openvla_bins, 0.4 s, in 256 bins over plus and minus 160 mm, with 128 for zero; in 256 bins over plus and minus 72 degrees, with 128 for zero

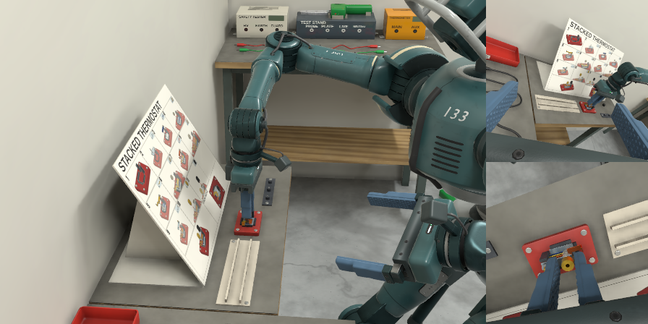R 11 105 1336, 2 89 46, -21 45 -87, 19. L 170 98 859, -77 -5 63, 47 -71 53, 110. Base. Camera 754, -2 -89 -46

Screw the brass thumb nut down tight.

128 128 128 128 129 129 20 128 128 128 128 128 128 255 128 128 128
